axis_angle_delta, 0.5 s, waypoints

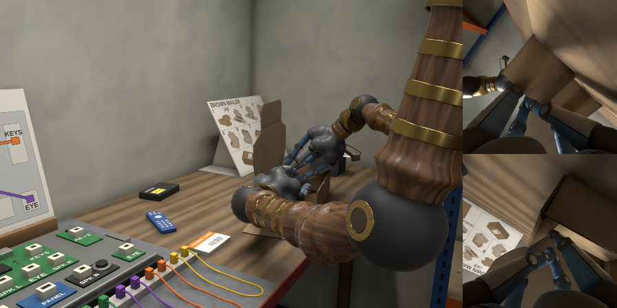R 750 -220 79, 67 18 -72, -17 98 8, 0, tips 0 28 160, 33 6 190, -1 33 189, -32 3 190. L 639 -70 70, 40 -91 -15, -5 14 -99, 0, tips 0 -28 161, 36 -5 191, -1 -36 190, -37 -3 191. Base. Camera -68 725 401, 75 -62 -22, -63 -78 1

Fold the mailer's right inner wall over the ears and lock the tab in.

right position: 0.6 -0.4 0.7; rotation: 0.75 -0.08 -0.66 10.7; thumb: 0.0 0.0 -0.1; index: -0.2 0.0 -0.1; middle: 0.0 0.0 0.0; ring: 0.1 0.0 0.0
left position: -0.3 0.1 -1.3; rotation: -0.96 -0.26 -0.01 3.1; thumb: 0.0 -0.2 -0.2; index: -1.0 1.0 -0.3; middle: 0.0 0.2 0.0; ring: -0.2 2.6 -0.2
base: 0.0 0.0 0.0
